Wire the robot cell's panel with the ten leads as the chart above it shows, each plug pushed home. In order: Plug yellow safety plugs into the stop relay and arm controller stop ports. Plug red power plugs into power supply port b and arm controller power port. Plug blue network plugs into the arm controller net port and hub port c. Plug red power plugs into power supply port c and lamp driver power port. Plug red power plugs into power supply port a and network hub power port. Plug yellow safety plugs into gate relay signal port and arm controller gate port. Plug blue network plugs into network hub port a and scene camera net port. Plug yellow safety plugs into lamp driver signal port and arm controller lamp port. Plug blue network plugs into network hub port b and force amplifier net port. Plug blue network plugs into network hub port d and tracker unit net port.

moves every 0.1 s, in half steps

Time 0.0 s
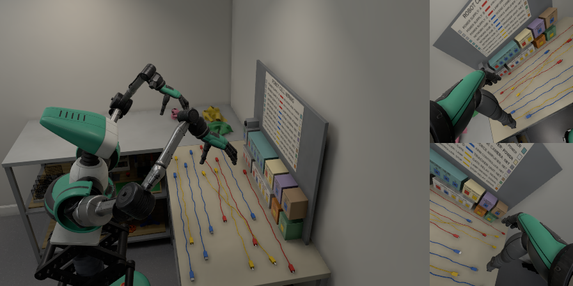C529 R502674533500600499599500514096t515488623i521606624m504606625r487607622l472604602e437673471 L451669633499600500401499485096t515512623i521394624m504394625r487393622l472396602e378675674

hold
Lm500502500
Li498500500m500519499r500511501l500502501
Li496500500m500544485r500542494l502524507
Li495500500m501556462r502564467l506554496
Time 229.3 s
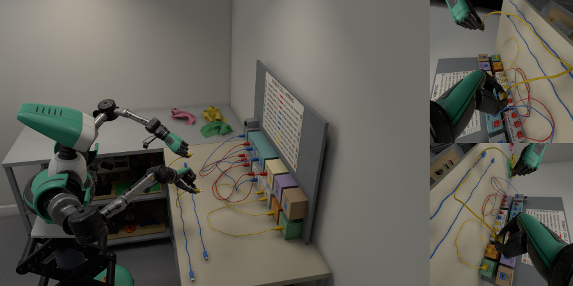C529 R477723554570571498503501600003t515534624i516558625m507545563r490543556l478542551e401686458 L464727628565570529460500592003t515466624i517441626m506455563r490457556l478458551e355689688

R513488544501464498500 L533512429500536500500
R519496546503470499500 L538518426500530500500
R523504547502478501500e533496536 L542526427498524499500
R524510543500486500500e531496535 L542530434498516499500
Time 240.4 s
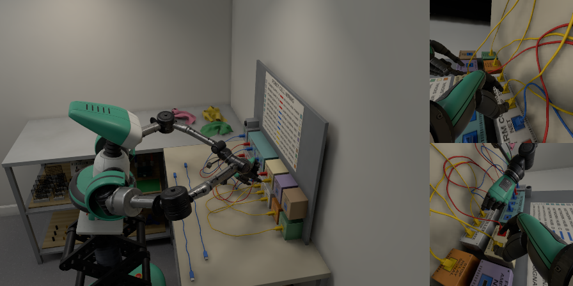C529 R546727580567573513480501598017t515525624i515570625m506543571r490541563l478540557e466688487 L537752612569571513481500598016t515475624i515430626m507457571r490459562l478461556e433699674

R442484490m500500502r500500502l500500502 L441414488m500500502r500500502l500499503e462444526
R444484491m500500502r500500502 L449408490m500499502r500500502l500500502e466454521
R449482490 L457408491r500500502e470458516
R458482493 L469418492e477468507
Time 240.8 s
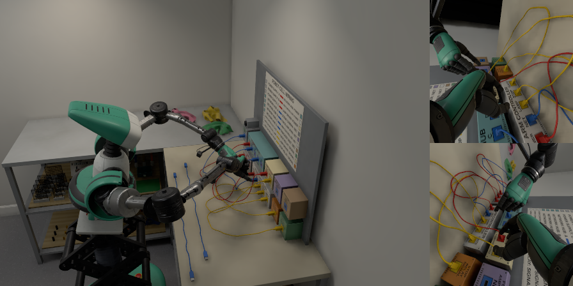C529 R533723578568573513480501598017t515524625i515570625m506543574r490540566l478540559e459683479 L526732609569572513481500598017t515476625i515430626m507457573r490459565l478461559e424687679

R468484494 L478434495r500501501e482472505
R480492496l501499500 L486460498r500501501e488486505
R490494499 L494480500
L500492500
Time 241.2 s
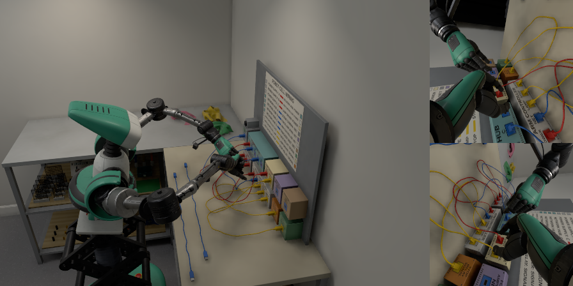C529 R529721577567573513480501598017t515524625i515570625m506543574r490540566l479539559e458682477 L523724609568572513481500598017t515476625i515431626m507457574r490460566l479461559e422685680

hold
hold
hold
B496500500
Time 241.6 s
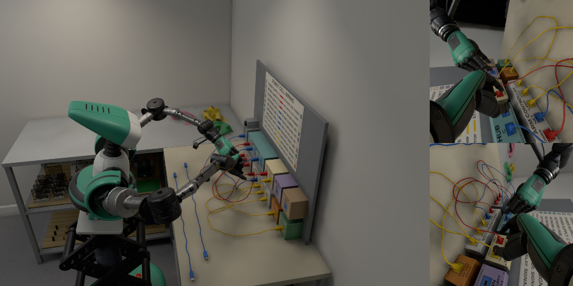C529 R529721577567573513480501598017t515524625i515570625m506543574r490540566l479539559e458682477 L523724609568572513481499598017t515476625i515431626m507457574r490460566l479461559e423685679

B485502500
B470505500
B456508500
B447509500
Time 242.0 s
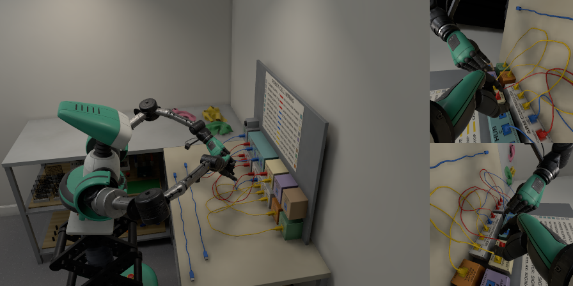C529 R516722577567573513480501598017t515524625i515570625m506543574r490540566l479539559e447683477 L510725608568572513481499598017t515476625i515431626m507457574r490460566l479461559e412685679

B445509500
B449508500
R507504498 B459506501
B472504501
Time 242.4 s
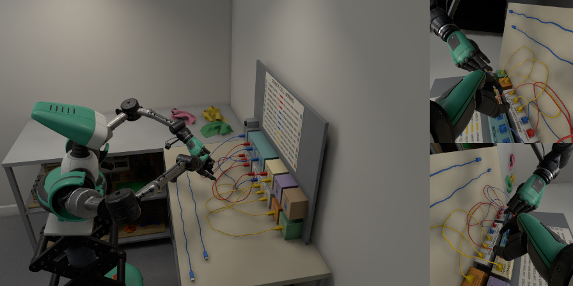C529 R495721576568573513480501598017t515524625i515570625m506543574r490540566l479539559e426682476 L489724608568572514481500598017t515476625i515431626m507457574r490460566l479461559e390685678

L506504500
hold
hold
hold
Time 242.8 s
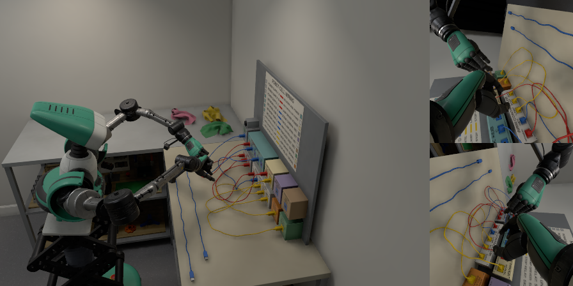C529 R495722576567573513480501598017t515524625i515570625m506543574r490540566l479539559e423683476 L488725608568572513481499598017t515476625i515431626m507457574r490460566l479461559e387685678

hold
hold
hold
hold
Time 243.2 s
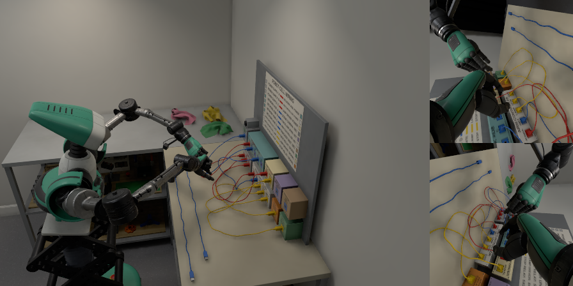C529 R494721576567573513480501598017t515524625i515570625m506543574r490540566l479539559e423683476 L487724607568572513481500598017t515476625i515431626m507457574r490460566l479461559e387685678

hold
hold
hold
R499498497500502500500 L497498501500498500500
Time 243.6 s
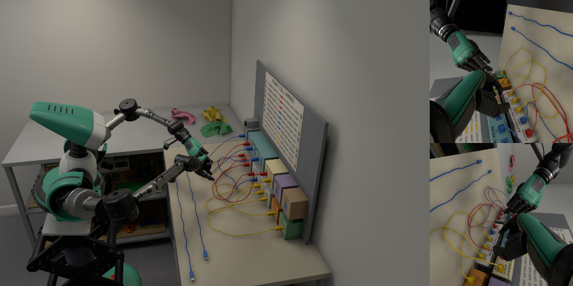C529 R494721576567573513480501598017t515524625i515570625m506543574r490540566l479539559e423683476 L488724607568572514481500598017t515476625i515431626m507457574r490460566l479461559e387685678

R498500493500504500500 L496500507500496500500
R497502482500512500500 L490500518500488500500
R495504469500522500500 L484500531500478500500
R493506456500532500500 L478500541501470498500
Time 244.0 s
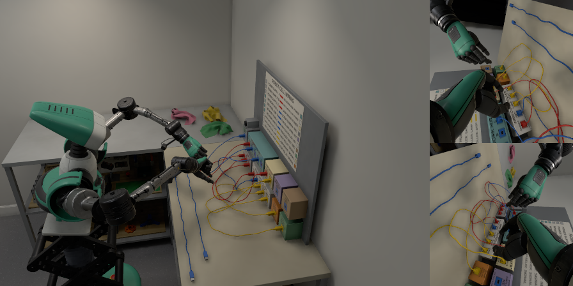C529 R494722571568573505492501600017t515524625i515570625m506543574r490540566l479539559e421681474 L485725612566572521470500595017t515476625i515431626m507457574r490460566l479461559e384683679

R492506447501536498500 L474504550500464500500
R492508445499538497500 L472504554500460500500
R495512444498540499500 L474506557500460500500e472494514
R497514444500540500500 L474508555500460500500e475496513
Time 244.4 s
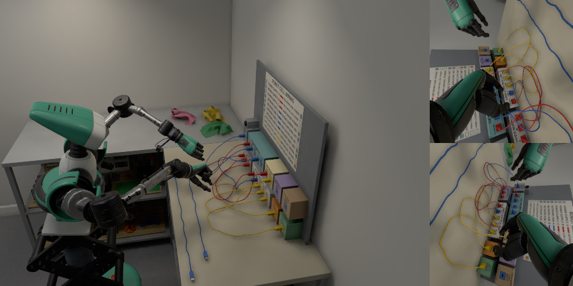C529 R492724559568572486519501598017t515524625i515570625m506543574r490540566l479539559e416679469 L480726625558572538445500584017t515476625i515431626m507457574r490460566l479461559e378682683

R494514446500540500500e486498485 L474510555500460500500e478500510
R494518446500540500500 L474512555502460501500
R494516446498540499500 L476512555502460501500
R494520446497540501500 L474516555500460500500
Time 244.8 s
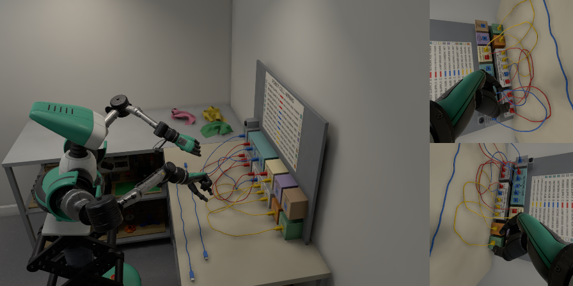C529 R491728546562572468546501589017t515524625i515570625m506543574r490540566l479539559e413680465 L474728637545571554424500565017t515476625i515431626m507457574r490460566l479461559e374683685

R495520448498540499500 L474518555500460500500
R497524449498540499500e505514497 L477520553502462501500
R497526449500540500500e507518498 L477522553502462501500
R497528449500540500500 L479524552500460500500
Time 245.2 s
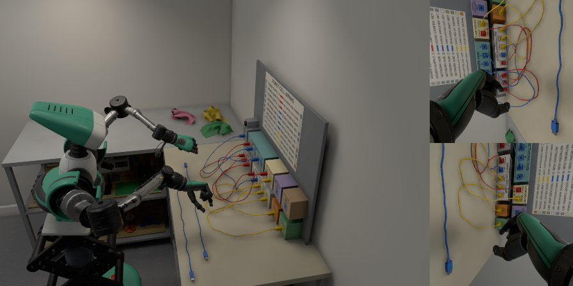C529 R490733535550572452569500572017t515524625i515570625m506543574r490540566l479539559e413683464 L468733649529571564409500541017t515476625i515431626m507457574r490460566l479461559e372684687

R497530451498540499500 L479526552500460500500e506498495
R496534453498540499500 L478530550502460501500e508498496
R497536455498540499500 L480534548502460501500
R499540456498540499500 L481540546500460500500
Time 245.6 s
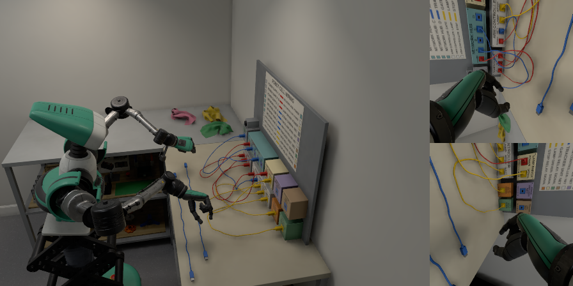C529 R489740524535571439587500549017t515524625i515570625m506543574r490540566l479539559e415685466 L463739659509571570401500513017t515476625i515431626m507457574r490460566l479461559e373685687

R499544458498540499500e522524511 L484544545500462500500
R498552460500538500500 L482552543502462501500
R499558462500536500500 L483558539502464501500
R500564468498530499500 L487566534500470500500
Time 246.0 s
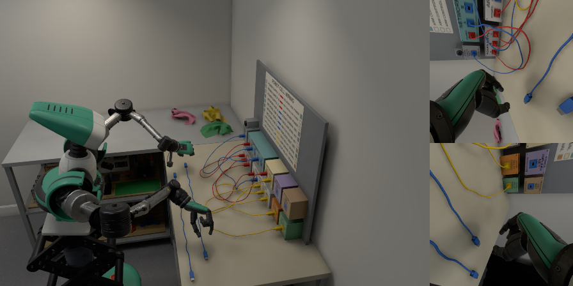C529 R488751516517571432597500524017t515524625i515570625m506543574r490540566l479539559e420690468 L459750668491571570401500487017t515476625i515431626m507457574r490460566l479461559e377688686

R500568475498522499500 L491572529500478500500
R499562483500512500500 L491568520500488500500
R500552487500506500500e508530502 L494556513500494500500
R498532493e504524499 L496534507e501522504
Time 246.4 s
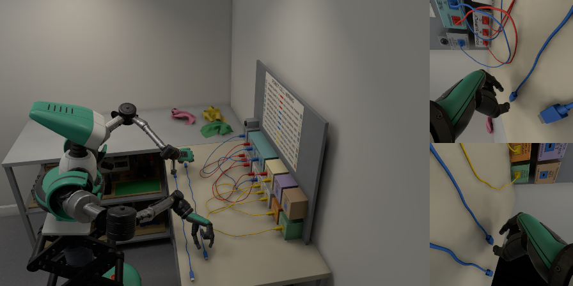C529 R488763512511571430599500516017t515524625i515570625m506543574r490540566l479539559e423695470 L457763672485571569402500478017t515476625i515431626m507457574r490460566l479461559e381694685

R499516496 L497516503e501520503
R498506499 L497508501e496514505
hold
hold
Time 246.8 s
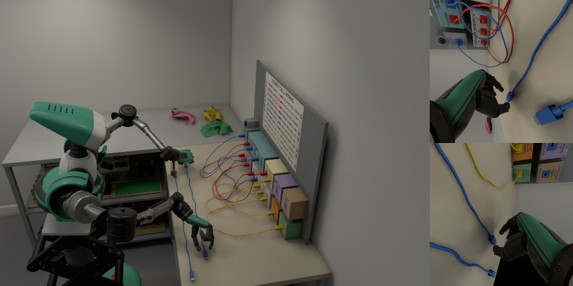C529 R488764512512571430599500516017t515524625i515570625m506543574r490540566l479539559e423697470 L457765672485571569402500478017t515476625i515431626m507457574r490460566l479461559e380697686

hold
R500500500
hold
L500498500
R497500501
hold
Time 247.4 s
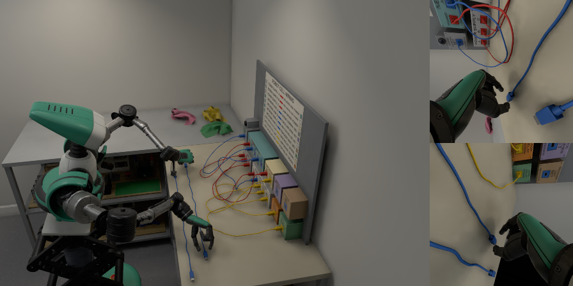C529 R488765512512571430599500516017t515524625i515570625m506543574r490540566l479539559e423697470 L457765672485571569402500478017t515476625i515431626m507457574r490460566l479461559e380697686

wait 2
R500500500 L500502500
R501504498 L499504502
R501512496500498500500 L499512504500502500500
R502520494 L496518505500504500500
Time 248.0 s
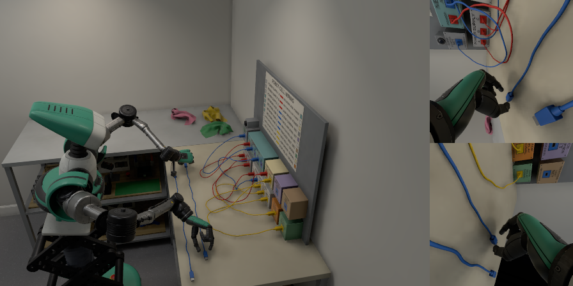C529 R488766512512571430599500517017t515524625i515570625m506543574r490540566l479539559e423697470 L457766673485571569402500479017t515476625i515431626m507457574r490460566l479461559e380697686

R502522494500498500500 L497522503
R501520496 L497520501
R499514497 L500514500
R498508499
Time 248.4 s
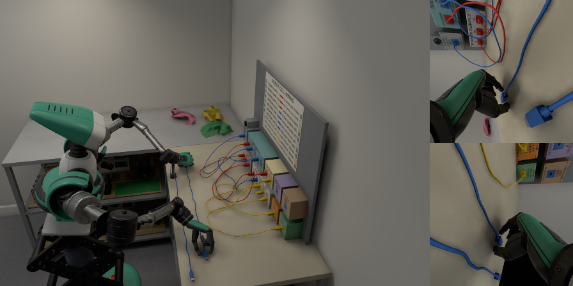C529 R488770511513571430598500518017t514524624i515570625m506543574r490540566l479539559e423699470 L457770673486571569402500480017t514476625i515431626m507457574r490460566l479461559e380699686

L500504500499500502500
hold
hold
R499500497t502503500i500498500 L500502500500502500500t501496500i500504500
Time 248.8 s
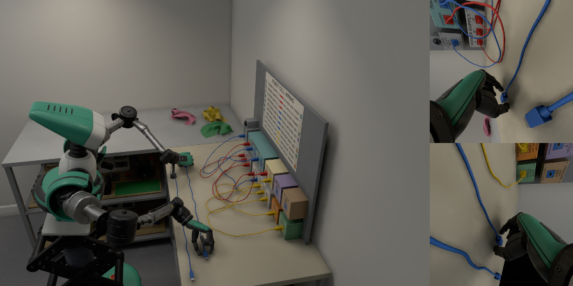C529 R488770511513571430598500518017t514525624i515570625m506543574r490540566l479539559e423699470 L457770673486571569402500480017t514476625i515431626m507457574r490460566l479461559e381699686

R499498496t501505500i500496500 L500500500t501494500i500506500
L500498500i501507500
Rt501505500i500496500 Lt501494500i501507500
Rt501504500i500496500 Lt501495500i501507500
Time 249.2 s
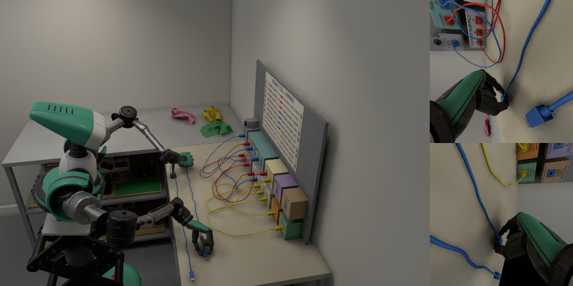C529 R488770511513571430598500518009t515530624i515565625m506543574r490540566l479539559e423699470 L457770673486571569402500481006t515469625i516439626m507456574r490460566l479461559e380699686

Rt501504500i500496500 Lt500495500i500507500
Rt500504500i500496500 Lt500495500i501507500
Rt500505500i500496500 Lt500497499i501505498
Rt500505500i500496500 Lt501492497i502509496m500500499r500500498l500499499
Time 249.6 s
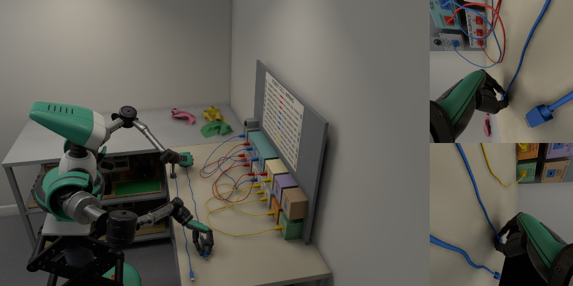C529 R488770511513571430598500518004t515534625i515562625m506543574r490540566l479539559e423699470 L457770673486571569402500481004t515468625i516441626m507456574r490460566l479461559e380699686

Rt500501500 Lt501491497i502509496m500500497r500500497l501500497
Rt501505498i501495498m500500499 Lt501492498i501507498
Rt502510496i502490496m500500497r500500497l500501498 Lt501493498m500500497r500500497l501499497
R500496500500498500500t501509497i501493497l501500497 L498496499500502500500m500500497r500500497l500500497
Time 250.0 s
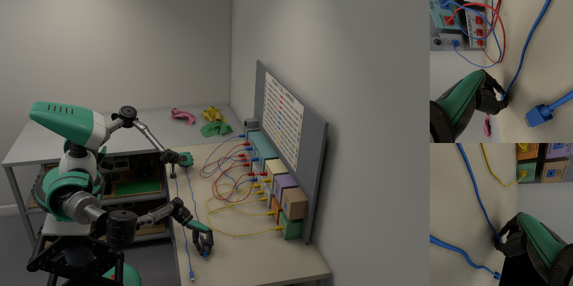C529 R488770511513571430598500518002t515535624i516560625m506544573r490540564l479539558e423699470 L457770673486571569402500481003t515467624i516442626m507456570r490460562l479460556e380699686

R499490502500494500500t501507498i501495499m500500497 L499490497500506500500m500500497
R499476504500488500500m500500497r500500497l500500498 L499474496500512500500i501508497m500500497r500500497l500500498
R496458505500478500500m500500497l500500498 L500454494500522500500
R495444509500470500500i501494498m500500497r499500497l500500498 L499440491500530500500m500500497r499499498l500499499e451478522
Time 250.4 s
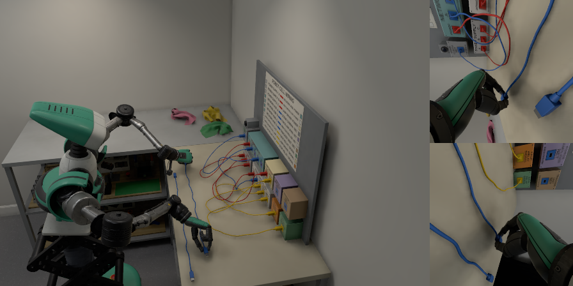C529 R488764512520571432596500529002t515535624i516561625m506544569r491540561l479539555e420698466 L457763672495571570400500493003t515468624i516442625m507456567r491460559l479460554e376697688

R493438508500464500500t500506498m500500497r499500497l500501498 L497434489500536500500e445480522
R495440509500460500500 L500438487500538500500e443488522
R495444509500460500500t501507498i501493498m500500497r500501498l500501498 L500442487500538500500t501491498m500499499r500499499l500499499e443496522
R496448511500460500500t501508498i501491498m500500497r500501498l500501498e471500478 L502444486500538500500t501489497i501509497m500499498e444498518
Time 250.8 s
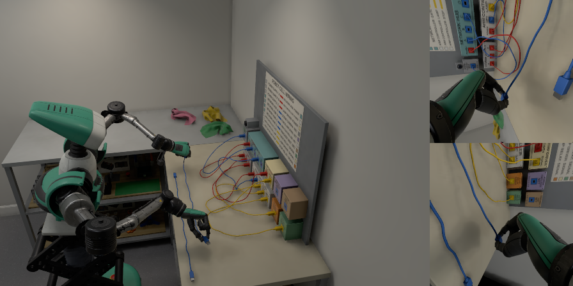C529 R488750514540570442582501557002t515535624i516561625m506544565r490541558l478540553e408696456 L458749669516571569403499523003t515467624i516442625m507455565r490459558l478459553e362694693

R496450511500462500500t501510497i501490497 L503446484500540500500t501488497i502511497r500499498l500499498
R496448511503460499500t501511496i501488496m500501498r500501498 L504446482500540500500t501487496i502513496r500499498
R498450514503460499500t502513496i502487496l500501499 L504448480500540500500t501486495i502515495
R499450516500460500500t502514495i502486495m500501499r500501499 L507450479500538500500t502484495i503516494m500500499r500499499
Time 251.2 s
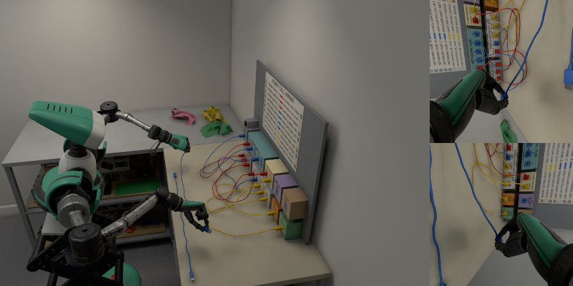C529 R488741518554571454565500576002t515536624i516560625m506545563r490542556l478541551e401698451 L460739665533571563412499547003t515466624i516442626m507455563r490458556l478459551e355695695

R500452519500460500500r500502499 L510450476500538500500
R502452521500460500500 L510454474500540500500
R501454523500462500500 L512456470498540499500
R502456526500462500500 L514458469498540499500
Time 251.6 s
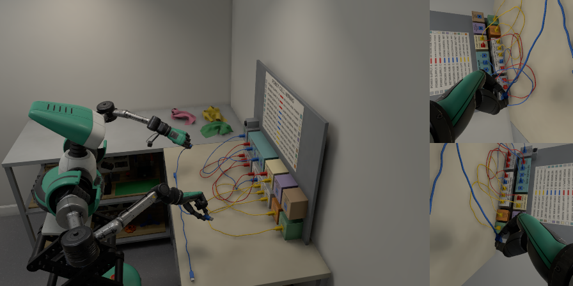C529 R488731523564570470541500591002t515536624i516560625m507545563r490543556l478542551e396699449 L463730658549571551428500570003t515466624i517442626m507455563r490457556l478459551e351695695

R503460530502460501500 L517462468500540500500
R506464533502460501500 L520466464500540500500
R507468536500460500500 L521472460500538500500e517478493
R511472539500460500500e519478514 L523478459500538500500
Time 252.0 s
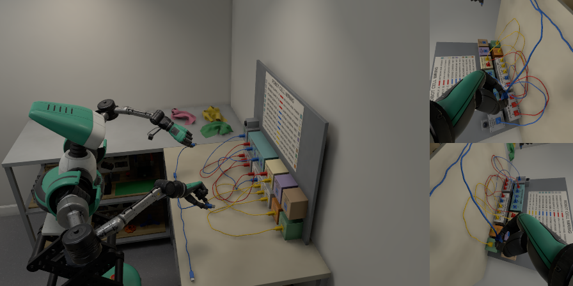C529 R490724531570571490514500599002t515536624i516560625m507545563r490543556l478542551e398697450 L467724650561571535451500587003t515466624i517442626m507455563r490457556l478459551e353692695

R512480542500460500500e524478516 L525482460500540500500
R515482545501462498500e529478520 L530488457500538500500
R518496548500466500500 L537498457500536500500
R527502548500472500500 L543504457500528500500
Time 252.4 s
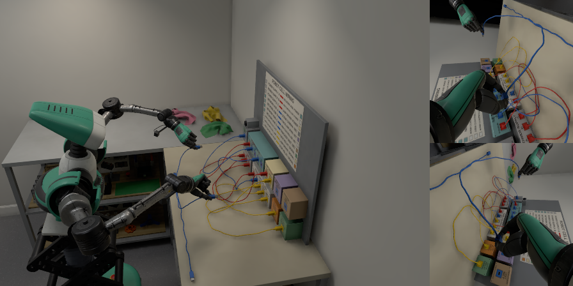C529 R493722541570571508488500599002t515536624i516560625m507545563r490543556l478542551e404693454 L474722641568571518475499597003t515466624i517442626m507455563r490457556l478459551e361689692

R531512548500482500500 L544512460498518499500
R526512538500490500500 L537512468498510499500t502487496i501514495
R516508522t501511497i502488496 L523508480t502489496i501512495
R506502508t500507498i501493497m500500499 L509502492t502494498i500508497
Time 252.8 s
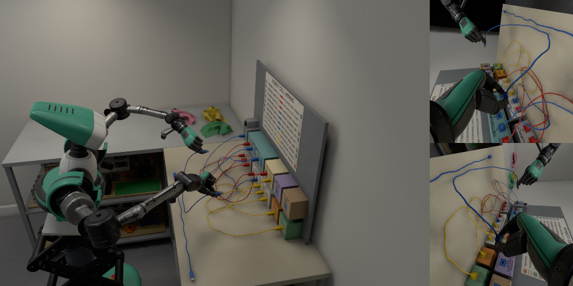C529 R498724548569571513481500598002t515535624i516560625m507545563r490543556l478542551e411691460 L482724635569571513481500598003t516467624i516442626m507455563r490457556l478459551e370688689

Rt500505499i501494498m499500500 Li501507498m500500501
Rm500500501r500499501 Lt501493498r500500501l501500501
Rl501500501
hold
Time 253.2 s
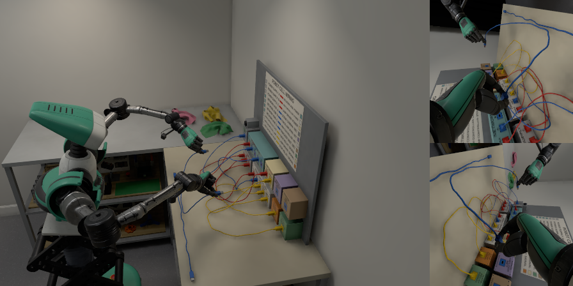C529 R498724548569571513482500598003t515535624i516561625m506545564r490542557l478542551e412691460 L481724635569571513481500598004t517467624i516441626m507455563r490458557l479459552e370688689

L500500500
B504500500
B510499500
B518498500
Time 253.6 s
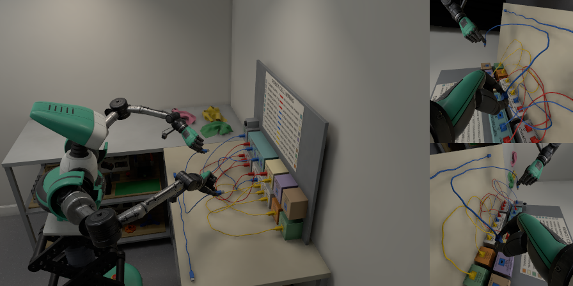C529 R501723549570571513482500598003t515535624i516561625m507545564r490542557l479542552e416691460 L485723635570571513481500598004t517467624i516441626m507455563r490457557l479459552e374688689

B524497500
B530497500
B533497500
R499500502 B536497500
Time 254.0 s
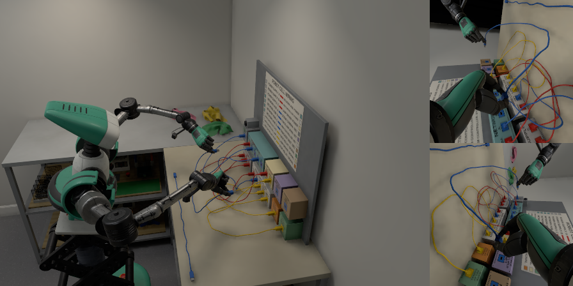C529 R514724550569571513482500598003t515535624i516561625m507545564r490542557l479542552e425691462 L497724636569571513481500598004t517467624i516441626m507455563r490457557l479459552e384688690

B536496500
Lt499493498i501508497m500500501 B535496500
B533497500
B529497500
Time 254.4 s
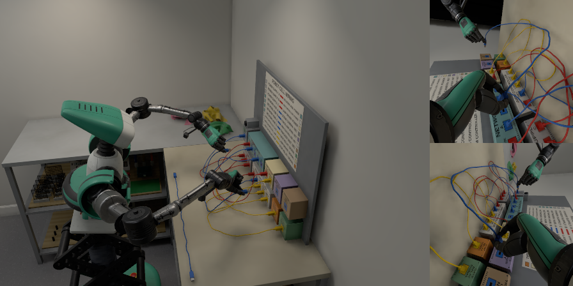C529 R528724551569571513482500598003t515535624i516561625m507545564r490542557l479542552e440691463 L511724638569571513481500598004t516467624i516442626m507455564r490457557l479459552e398688692

B523498500
B516499500
B509499500
hold
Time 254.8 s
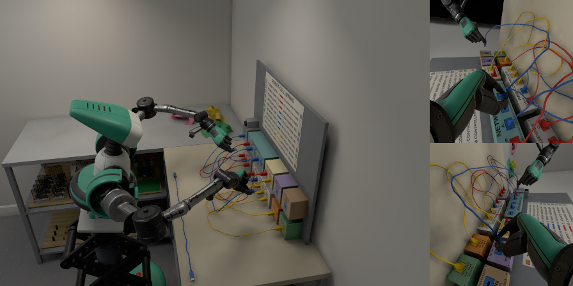C529 R534724552569571513482500598003t515535624i516561625m507545564r490542557l479542552e447691464 L517724639569571513481500598004t515467624i516442625m507455564r490457557l479459552e406688693

hold
hold
hold
R502500501
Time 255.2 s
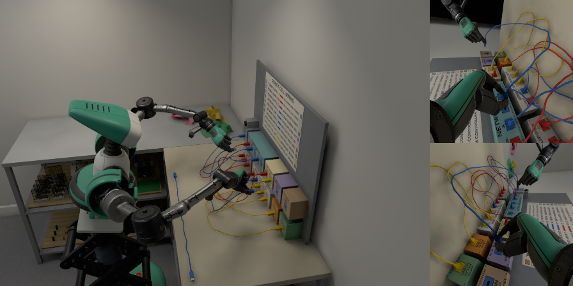C529 R533724552569571513482500598003t515535624i516561625m507545564r490542557l479542552e447691464 L517724639569571513481500598004t515467624i516442625m507455564r490457557l479459552e406688693

hold
hold
hold
R502500501 L502500501
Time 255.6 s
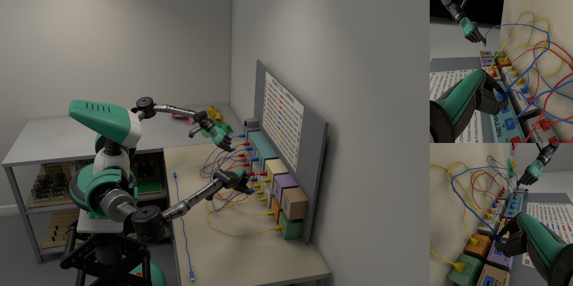C529 R533724552569571513482500598003t515535624i516561625m507545564r490542557l479542552e447691464 L517724638569571513481500598004t515467624i516442625m507455564r490457557l479459552e406688693

R509502505 L509502499
R524508512 L526508498
R541516517 L545516497
R560524523 L565526500
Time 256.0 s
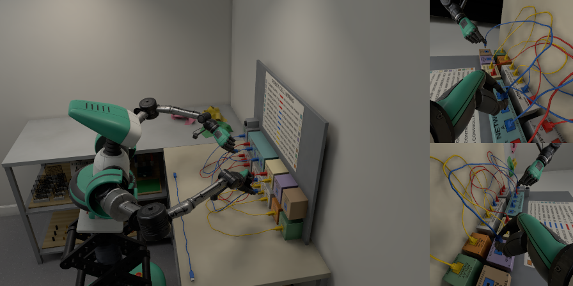C529 R540726555569571513481500598003t515535624i516561625m507545564r490542557l479542552e451691467 L523726638569571513481500598004t515467624i516442625m507455564r490457557l479459552e410689691

R571528529 L574530498t500492498i501509498
R564526524t502507498e542506547 L567526500t501490497i502510497m500500499e554512469
R548518515501500498500t501509497i501492498e530504537 L550516501t501489497i502512496r500500499l500500499
R527506507t501511496i501490497l500500499 L529506503t501487496i502513495
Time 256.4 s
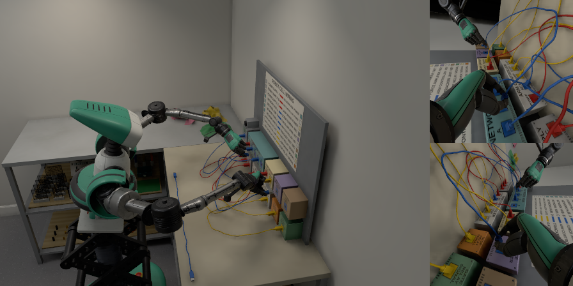C529 R552732559569571513481500598002t515536624i515561625m507545564r490542557l478542552e460692478 L537731638569571513481500598003t515467624i516442626m507455564r490458556l478459551e422692684

R511500504t501506498i501494498 L510502501t501486496i502514495
L502498501t501490497i502509497m499500499r499499499
Rl500500501 Lt500493498i501507498r499499500
Lm499500500
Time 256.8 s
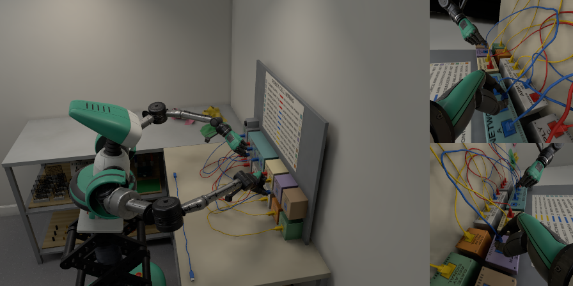C529 R552731560570571513481500598003t516535624i516561625m507545564r490542557l478542552e460692478 L537731639569571513481500598004t515467624i516442626m506455563r490457556l478459551e422692684

L500500500t501493498m500500501r500500501l500500501
hold
R505500497501500503500 L505498504497500501500
R514498496504500508500 L514496509494502505500
